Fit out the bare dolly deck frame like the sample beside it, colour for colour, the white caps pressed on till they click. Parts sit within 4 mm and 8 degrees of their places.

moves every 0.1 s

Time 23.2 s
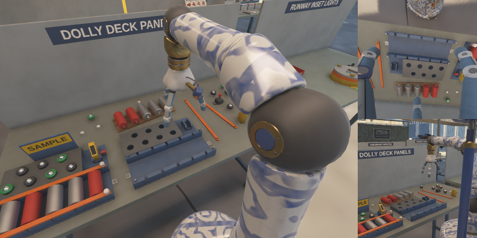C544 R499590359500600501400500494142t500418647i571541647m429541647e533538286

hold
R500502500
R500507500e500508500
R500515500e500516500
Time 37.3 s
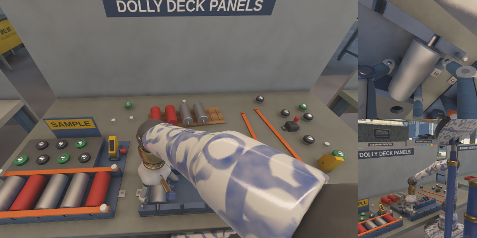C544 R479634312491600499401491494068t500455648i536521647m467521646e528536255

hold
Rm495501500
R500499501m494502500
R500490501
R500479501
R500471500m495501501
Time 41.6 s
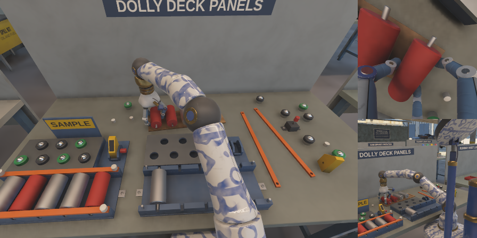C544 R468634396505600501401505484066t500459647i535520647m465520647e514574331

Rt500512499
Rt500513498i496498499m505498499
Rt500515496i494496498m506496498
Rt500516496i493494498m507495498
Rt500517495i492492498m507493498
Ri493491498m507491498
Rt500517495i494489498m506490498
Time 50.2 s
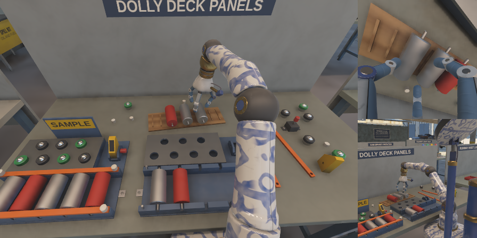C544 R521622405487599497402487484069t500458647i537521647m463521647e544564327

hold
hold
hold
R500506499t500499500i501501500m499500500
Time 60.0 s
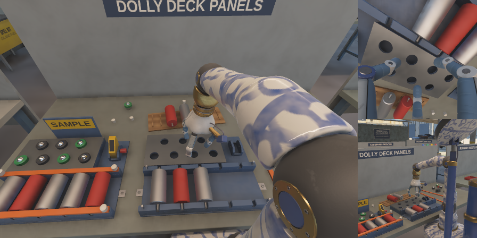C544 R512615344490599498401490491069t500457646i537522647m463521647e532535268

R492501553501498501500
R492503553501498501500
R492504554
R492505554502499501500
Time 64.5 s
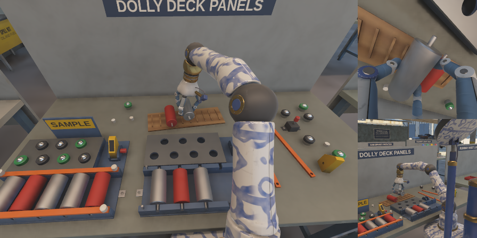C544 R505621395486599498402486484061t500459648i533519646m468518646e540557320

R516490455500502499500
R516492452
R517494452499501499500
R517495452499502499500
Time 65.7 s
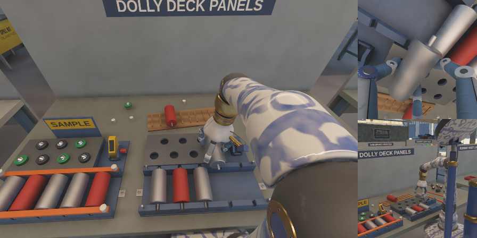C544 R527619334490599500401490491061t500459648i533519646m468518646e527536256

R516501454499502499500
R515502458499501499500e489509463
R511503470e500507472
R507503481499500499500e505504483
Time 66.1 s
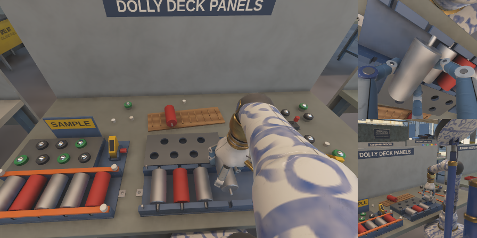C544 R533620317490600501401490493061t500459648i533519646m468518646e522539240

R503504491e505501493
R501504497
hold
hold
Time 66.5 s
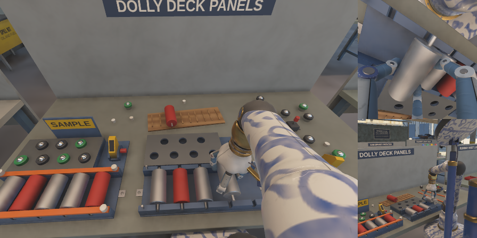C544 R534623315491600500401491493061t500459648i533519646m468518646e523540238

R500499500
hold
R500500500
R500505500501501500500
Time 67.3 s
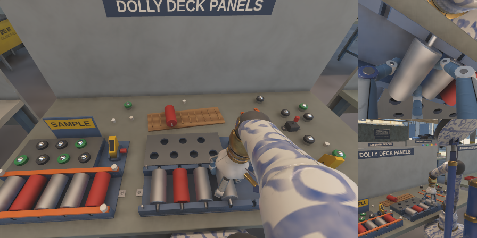C544 R533630315491600501401491494061t500459648i532519646m468518646e524539240

R500511500
R500508499
R500506500
R500503500
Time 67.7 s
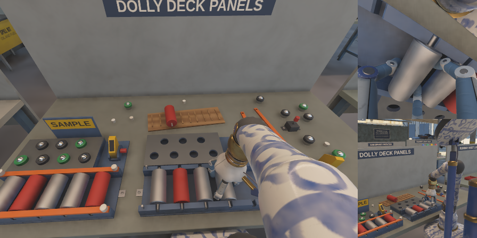C544 R533634315491600501401491494061t500459648i533518646m468518646e525538242

hold
hold
R500500500t500509498i500501500m500501500
R500501500t500503499i500501500m500501500
Rt500499500m499499500
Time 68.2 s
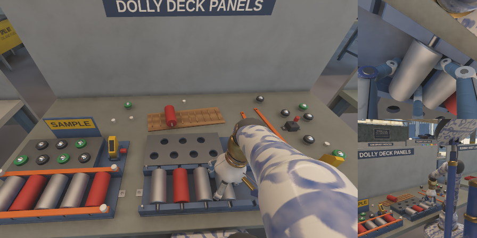C544 R533635315491600501401491494062t500459648i533520646m468520647e525538242

R500498500t500498500i501499500m499499500
R500488500t500498500i502500500m498499500
R500478500t500498500i503500500m497500500
R500475500t500497500i503501500m496501500
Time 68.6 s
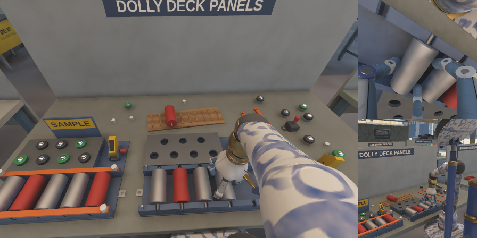C544 R533630315491600501401491494066t500456648i534520646m466520647e524539240

R500477500t500499500
R500486500500500500500t500501499
R500495500t500502499
Rt500502499
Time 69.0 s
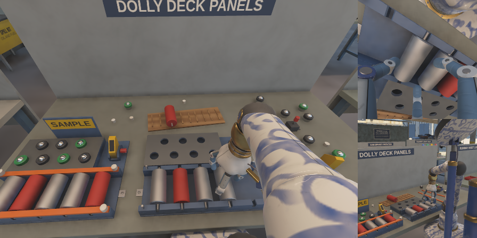C544 R533623315491600501401491494070t500456647i536521646m463521647e523540238

hold
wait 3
R500501501
hold
hold
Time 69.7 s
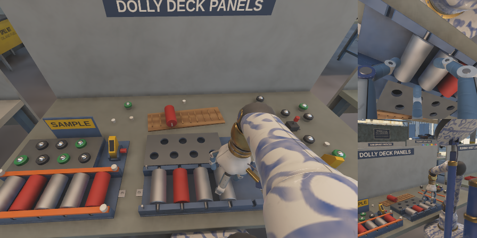C544 R533624315491600501401491494069t500457647i536521646m463521647e524540238

hold
R504497501500505500500t500506500i495497500m505497500
R510495502499510500500t500511500i491495500m509495500e494500503
R517494503498519500500t500508498i490495498m510495498e494499508
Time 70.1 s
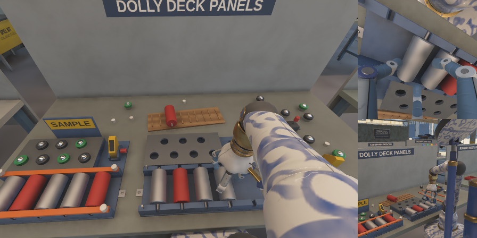C544 R535622315491600501400491502059t500463647i532518646m467519647e523540239

R523493505497526499500t500501500i499500500m501500500e502497509
R527493505497530499500t500502500i499499500m502499500e505496511
R528494505497531499500t500511497i488493496m512493496e502496514
R528495505497531499500t500501500i499499500m501499500e500496515
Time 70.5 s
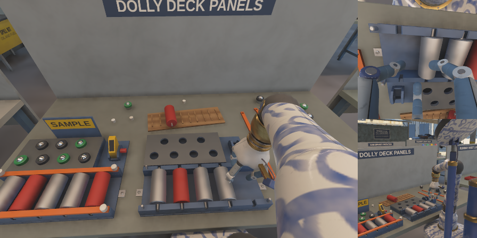C544 R546620317492600501410492544044t500469646i526515645m474515645e523538244

R528495506498531499500t500505499i494497499m506496499e501496516
R528495505498531499500t500496502i505503502m495503502
R528496505497531499500
R528496506497531499500
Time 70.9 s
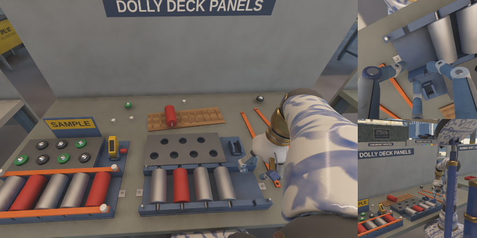C544 R559618320492600500440495580044t500469646i525515646m474515646e525536251

R528496506498531499500i502501501
R528496505498531498500
R528497505498531498500
R528497505498531499500
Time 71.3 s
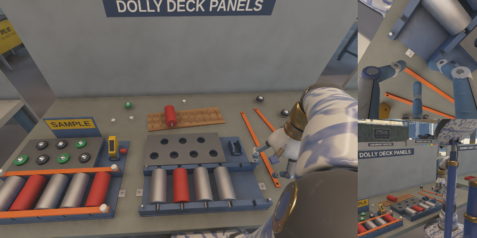C544 R571616322494600500483499599048t500468647i528516647m473516646e529535258

R529497505498531499500
R529497505498531499500
R528497505498531499500
R528497505499531499500
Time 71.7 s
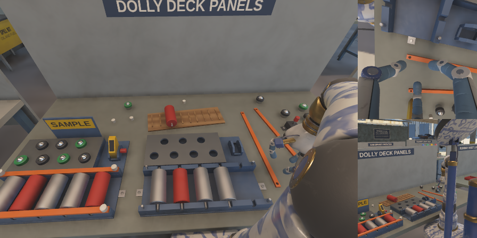C544 R584615325494600500530502595048t500468647i528516647m473516646e536535265

R528498505499531498500
R528498505498531498500
R528498505498532499500
R528498505499532499500
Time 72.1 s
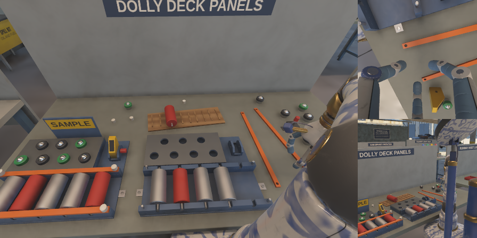C544 R596614327495600500571504571048t500468647i528516647m473516646e543535271

R528498505499531499500
R528498505499531499500
R529499504499531498500
R528499504499531498500
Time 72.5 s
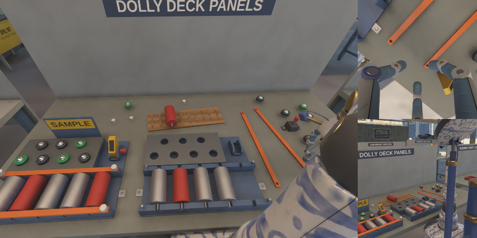C544 R608613329496600500595504530048t500468647i528516647m473516646e551537276

R528499504499531498500
R528500505500531499500
R528501505500531499500e519507509
R528501505499531498500
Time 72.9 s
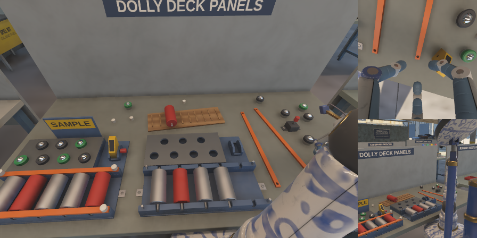C544 R621613331497600500599503483048t500468647i528516647m472516646e559540282

R528501504499531498500
R527502505500531499500
R525504504500529499500
R519505503500522499500
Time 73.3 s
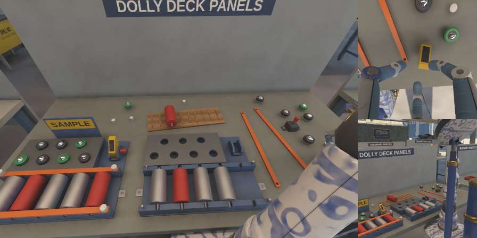C544 R633614333498600500581501441048t500468647i528516647m473516646e567545287

R512505502500514498500
R505505501500506499500
R501504500
R500503500
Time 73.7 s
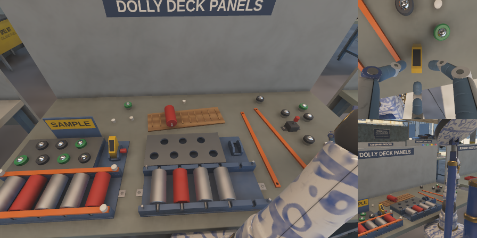C544 R636616334499600500573501431048t500468647i528516647m473516646e569546289

hold
hold
hold
R499505498500501499500
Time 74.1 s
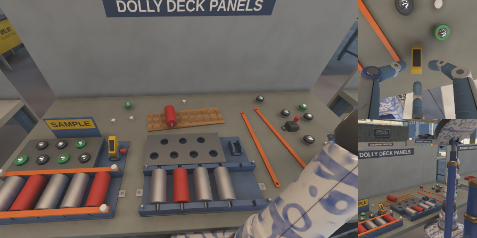C544 R636616334499600500573501431048t500468647i528516647m473516646e569546289

R498512497
R498517497
R499518499
R500516500
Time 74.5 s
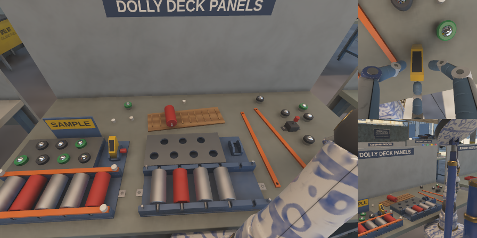C544 R635624333500600500572500431048t500468647i528516647m473516646e569546289

R500512500
R500508500
R500504500
R500501500
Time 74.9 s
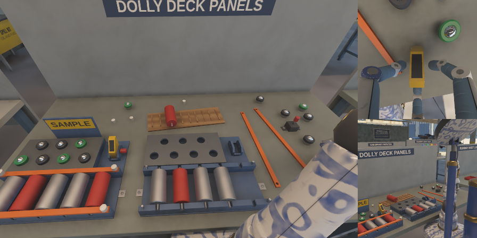C544 R635627333500600500572500431048t500468647i528516647m473516646e569546290

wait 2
Rt500506500i495497500m504498500
Rt500511500i490494500m509495500
Rt500512500i490494500m510494500
Rt500505500i495497500m509495500
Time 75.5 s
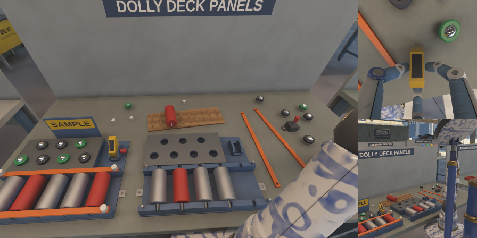C544 R635627333500600500572500431030t500478647i520512647m479512646e569546290

Rt500500499i496497500m504498500
Rt500506497i493495496m505497497
Rt500518493i480488489m516490490
Rt500526486i471483479m526485481
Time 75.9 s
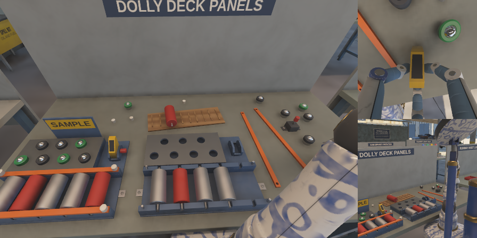C544 R635627333500600500572500431022t500480646i516511646m485509645e569546290

Rt500528484i469481476m528484479
Rt500521489i477482483m520488487
Rt500517492i485482489m511493494
Rt500516492i486482489m510494494
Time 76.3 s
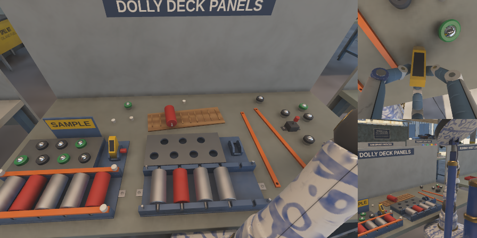C544 R635627333500600500572500431017t500481646i513513645m489506643e569546290

Ri487481489m510494494
R500497500t500516493i487481490m509494495
R500491500i488481490m509495495
R498487501500498500500
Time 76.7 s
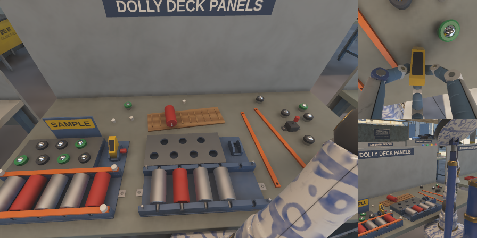C544 R635626333500600500572500431017t500481646i514512646m489506643e569546289

R495487502500494500500t500517491i487481489
R490488503500487499500
R484489505500480499500t500519490i485480487m509495495
R479490507499475499500t500520489i484479486m510494494
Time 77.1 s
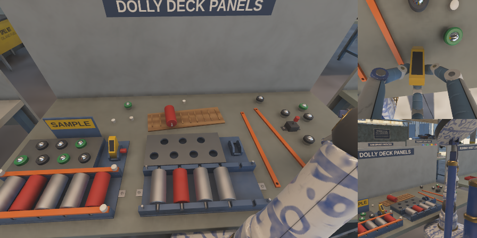C544 R631620334501600500584499445017t500480646i515511646m490506643e566544288

R478491508499473498500
R478492508499473499500t500519490m509494495
R478492508499473499500t500520490i484478486
R478493508499473499500
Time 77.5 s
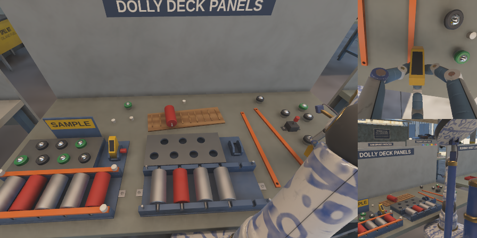C544 R623618337504600499598496478017t500480646i515511646m490506643e560541285

R477494507499473499500
R478494508498473499500
R478494508498473499500i484477486m507495496
R477494508498473500500
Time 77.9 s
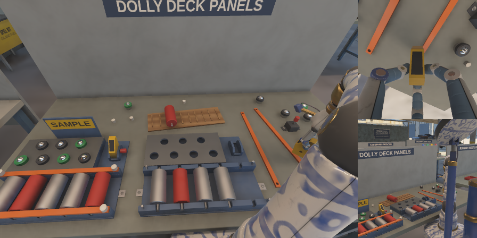C544 R612615341507600499597494525017t500480646i515510646m490506643e554539282

R477494508498473499500t500519490i485477486m506496497
R478495508498473499500
R478496508498473500500i486478486m505497497
R477496508497473500500
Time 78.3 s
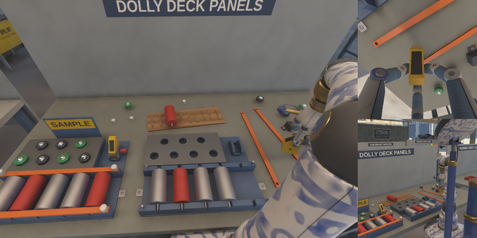C544 R602613344509600499578494562017t500480646i516509646m490506643e550538280

R477495508497474499500
R477495508497474499500
R477496508497473500500t500520489i484478485m504496497
R478497508497473500500
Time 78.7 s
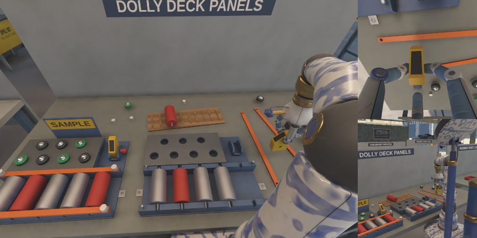C544 R592612348511599498547496588017t500480646i516509646m491506643e547537279

R477497508497473500500
R477497508496473499500t500523488i482477484m505495497
R477497508496473499500t500525486i480476482m507494496
R477497508496474500500t500524487
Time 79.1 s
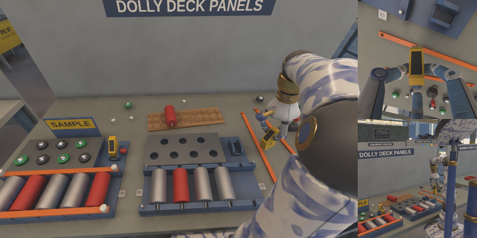C544 R582611351514599498508501600017t500480646i516509645m491506643e544537278

R477497508496474500500m506495496
R477498508496473500500i481476482
R476499508496473500500m505495497
R477499508495474499500
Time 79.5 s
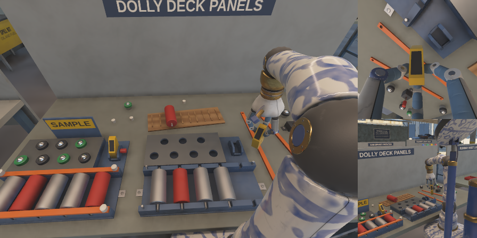C544 R572610355516599497468508594017t500480646i516509645m491506643e542537279

R477500508495473499500
R477501507495473500500t501523487i481476483m504495497
R476502507495474500500
R477503507495474500500
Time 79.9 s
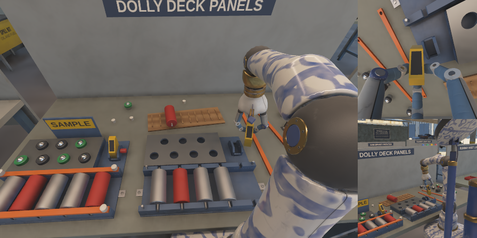C544 R562611358519598497434515573017t500480646i516509645m490505643e541537280

R477504507495474500500
R481505506495478500500e503502506
R486505504497485500500e504502505
R493505502498492500500t501524487m503495498
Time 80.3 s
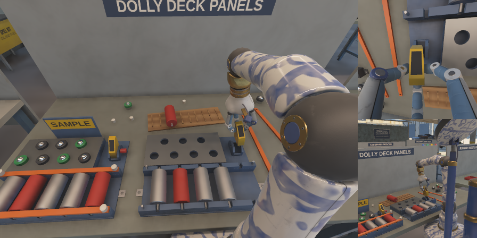C544 R554613360520598496414520547017t500480646i516509645m490506643e542537283

R497503501
hold
hold
hold
Rt501523487i481477483m502496498
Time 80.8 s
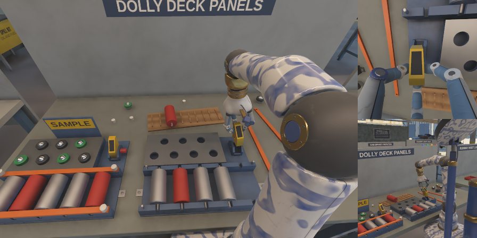C544 R553614361521598496413520545017t500480646i516509645m490505644e542538284

R500500499
R501503499499501498500
R502506498497503497500
R501507499t501524486i481476482m504497498
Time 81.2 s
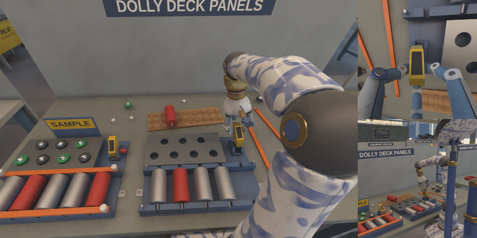C544 R553615360522597495414522545017t500480646i516510645m489505644e543538285

R500506500
R497503499
R496501499t501524486i480475481
R499501499501500503500
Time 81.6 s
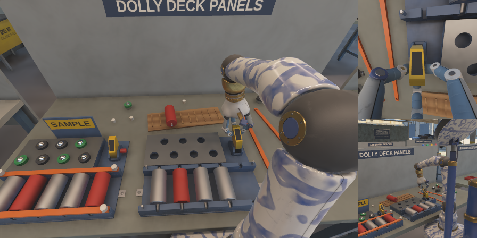C544 R552617360523597493415523547017t500480646i516510645m489505644e543538286

R503503500501500506500
Rt501525486i479475481
hold
hold
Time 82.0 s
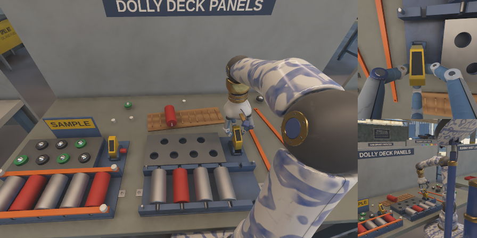C544 R553619360518598494414519547017t500481646i516510645m489505644e544538285

hold
R504503498503500506500
R507506497505499511500
R508506497506499511500
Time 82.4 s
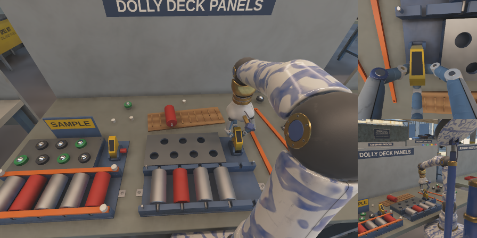C544 R554620359510599498412510547017t500481646i516510645m489505644e544537283

R506505499505500509500t501524486i480475481m503497498
R504505499
R502505500
R500503498t501525486
